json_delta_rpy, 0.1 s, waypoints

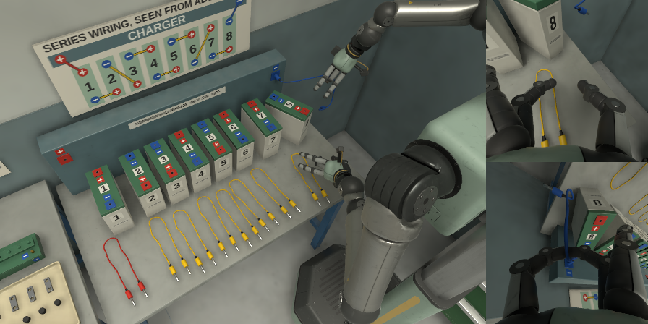R 637 -122 1011, 29 26 -92, -59 81 4, 0, tips 0 -8 129, 23 84 143, 0 3 130, -23 78 145. L 412 15 856, 77 -36 -52, -46 -89 -7, 33, tips 0 26 145, 23 -102 129, 0 -25 146, -23 -102 129. Base. Camera -62 697 1918, 48 -31 -82, -52 -86 2

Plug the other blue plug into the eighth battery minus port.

{"right": {"position": {"x": 0.0, "y": -0.6, "z": 0.3}, "thumb": {"thumb_x": 0.0, "thumb_y": 8.7, "thumb_z": -5.7}, "index": {"index_x": 0.0, "index_y": 4.5, "index_z": -3.7}, "middle": {"middle_x": 0.0, "middle_y": -14.5, "middle_z": -9.9}, "ring": {"ring_x": 0.0, "ring_y": -0.3, "ring_z": 0.2}}, "left": {"position": {"x": -0.2, "y": 0.2, "z": 0.0}, "grip": 0.27, "thumb": {"thumb_x": 0.0, "thumb_y": -0.2, "thumb_z": -0.3}, "index": {"index_x": 0.0, "index_y": -0.1, "index_z": -0.1}, "middle": {"middle_x": 0.0, "middle_y": -0.1, "middle_z": 0.0}, "ring": {"ring_x": 0.0, "ring_y": -0.3, "ring_z": -0.3}}, "base": {"forward": 0.0, "left": 0.1, "turn_left": 0.0}}
